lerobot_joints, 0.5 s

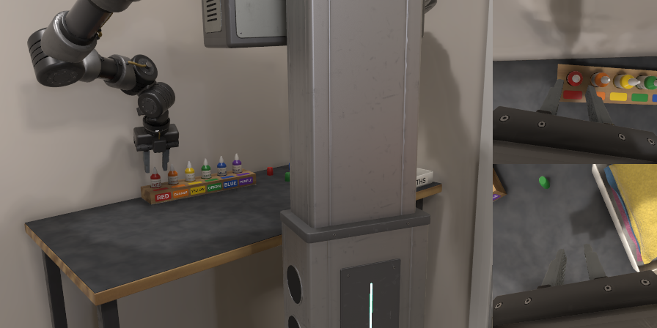R joints 78 33 -115 111 -59 -32 160, 454 -221 128, 21 1 -98, 7 -100 0, 30. L joints 54 34 -79 91 -58 -48 132, 563 235 98, 41 3 -91, 7 -100 0, 38. Torso joints 871. Base. Camera -845 392 425, 93 -27 -23, -29 -96 -4
{"right_j1.pos": 77.7, "right_j2.pos": 32.5, "right_j3.pos": -115.0, "right_j4.pos": 111.1, "right_j5.pos": -59.2, "right_j6.pos": -32.1, "right_j7.pos": 160.1, "right_grip.pos": 27, "left_j1.pos": 53.9, "left_j2.pos": 33.9, "left_j3.pos": -79.4, "left_j4.pos": 90.7, "left_j5.pos": -58.3, "left_j6.pos": -47.9, "left_j7.pos": 132.2, "left_grip.pos": 34, "t1.pos": 871.0, "forward.pos": 0.0, "left.pos": 0.0, "turn_left.pos": 0.0}

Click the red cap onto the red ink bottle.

{"right_j1.pos": 77.7, "right_j2.pos": 32.5, "right_j3.pos": -115.0, "right_j4.pos": 111.1, "right_j5.pos": -59.2, "right_j6.pos": -32.1, "right_j7.pos": 160.1, "right_grip.pos": 27, "left_j1.pos": 55.7, "left_j2.pos": 41.3, "left_j3.pos": -79.1, "left_j4.pos": 104.4, "left_j5.pos": -63.5, "left_j6.pos": -44.2, "left_j7.pos": 129.5, "left_grip.pos": 34, "t1.pos": 871.1, "forward.pos": -0.1, "left.pos": 0.0, "turn_left.pos": 0.0}
